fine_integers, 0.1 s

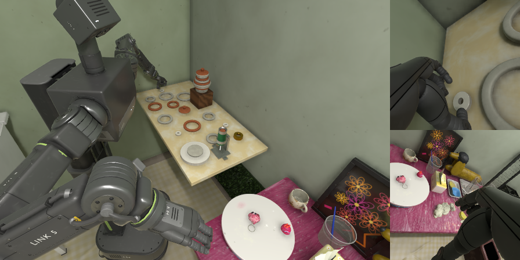R 383 -441 1147, 0 0 -100, 100 0 0, 81, tips 13 -10 103, 18 89 104, 3 90 105, -11 90 102, -24 88 86. L 97 764 819, 1 -1 -100, -53 -85 0, 29, tips 13 -11 91, 13 -68 92, 5 -37 62, -8 -34 56, -18 -33 50. Base. Camera 410 -611 1574, -3 76 -65, 100 5 2
38346,-44089,114724,-22194,-22214,0,8060,1254,-1036,10329,1775,8899,10427,331,8962,10528,-1054,8990,10218,-2367,8784,8576,9672,76358,81897,30128,-8714,107,2930,1288,-1052,9100,1300,-6826,9157,513,-3657,6238,-835,-3390,5569,-1811,-3301,5012,0,0,0

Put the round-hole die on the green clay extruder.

38341,-44108,114713,-22196,-22213,6,8060,1252,-1034,10329,1776,8898,10428,330,8961,10529,-1056,8989,10218,-2367,8783,8577,8895,77757,81622,30197,-8644,20,2951,1286,-1034,9096,1295,-6895,9163,512,-3656,6161,-837,-3392,5575,-1760,-3256,5004,-5,13,0
